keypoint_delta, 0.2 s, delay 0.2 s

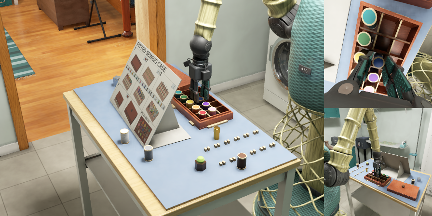R 133 950 1687, 0 100 0, 88 0 47, 35. Base. Camera 1032, -1 51 86, 100 3 0

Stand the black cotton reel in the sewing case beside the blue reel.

R467465544501499496497500503 B500500500
